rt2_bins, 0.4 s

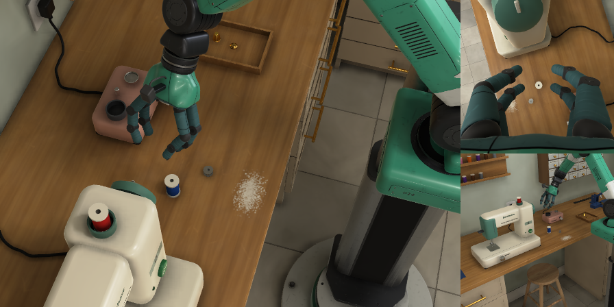R 216 -496 237, 49 -13 -86, -26 -97 0, 46, tips 18 -31 146, 18 31 147, -18 31 146, -18 -31 146. Camera 799 -199 1268, -49 -14 -86, -28 96 1

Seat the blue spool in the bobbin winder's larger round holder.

0 121 129 66 128 129 128 161 128 128 128 128 128 128 128 128 128 128 128 128
